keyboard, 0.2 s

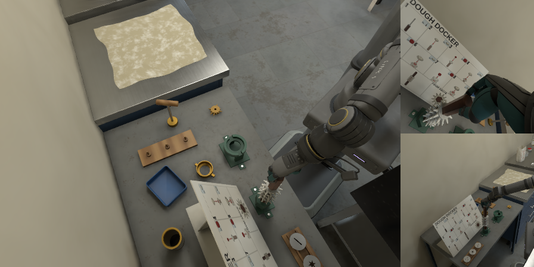R 163 625 200, 0 100 0, -97 0 -24, 8, tips 7 25 103, 14 53 105, 6 37 53. Camera 888, -5 88 47, 100 5 0

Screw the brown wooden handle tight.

> s1 e8 x8 thumb 1 0 -1 index 1 0 0
